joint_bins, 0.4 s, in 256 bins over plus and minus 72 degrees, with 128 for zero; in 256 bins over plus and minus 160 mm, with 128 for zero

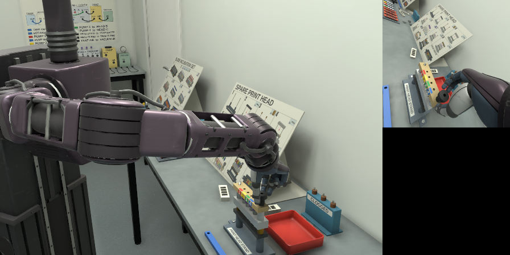R joints 98 21 -108 87 118 -41 -26, 498 65 156, -7 3 -100, 17 98 2, 32, tips 13 17 104, 20 62 106, 6 62 105, -8 34 55, -18 33 50. Torso joints 714. Base. Camera 676 -637 559, -42 85 -33, 90 43 -3

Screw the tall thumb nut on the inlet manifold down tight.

118 114 144 94 143 83 67 102 128 128 128 128 128 128 128 128 128 128 128 128 128 128 128 128 128 128 128
